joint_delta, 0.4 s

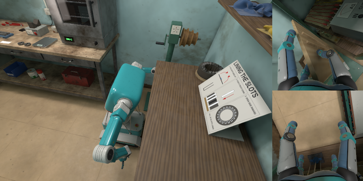R joints -26 92 -26 127 52 -45 18, 103 -470 358, -25 1 -97, 86 45 -22, 126, tips 0 -73 123, 72 0 123, 0 72 123, -72 0 123. L joints -10 44 23 131 64 -54 79, 429 399 530, 72 -33 -61, -38 -92 6, 3, tips 0 5 122, 75 0 122, 0 -12 122, -88 0 115. Torso joints 93. Base. Camera 271 -837 1605, -11 70 -71, 98 19 3

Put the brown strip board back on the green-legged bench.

R500499500499500500499500t500500500i500500500m500500500r500500500 L539501499520438467577497t500475479i500500500m500532474r504500503 B500500500
